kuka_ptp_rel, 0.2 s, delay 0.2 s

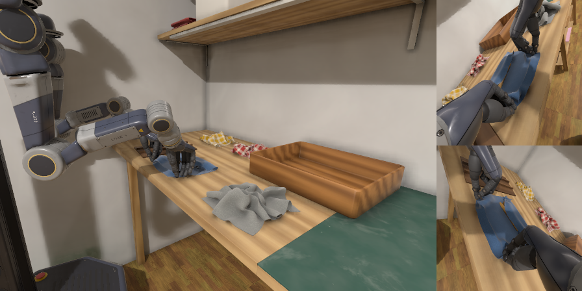R joints -23 9 42 100 29 -89 -61, 439 -189 775, 2 2 -100, 69 72 2, 0, tips 15 41 124, 21 51 126, 4 50 125, -12 47 122, -28 49 109. L joints -14 -1 -17 108 -2 -68 2, 396 2 776, 3 -2 -100, -87 49 -3, 0, tips 14 -45 124, 23 -49 125, 3 -46 125, -10 -42 56, -22 -42 51. Torso joints 553. Base. Camera 226 -893 1070, 44 86 -27, 89 -46 1

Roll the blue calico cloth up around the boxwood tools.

R: PTP_REL {A1 -0.10, A2 0.18, A3 -0.06, A4 0.69, A5 -0.50, A6 -0.15, A7 1.30}
L: PTP_REL {A1 -0.15, A2 0.36, A3 -0.16, A4 0.46, A5 -0.76, A6 -0.91, A7 1.37}
L: GRIP(0.3)
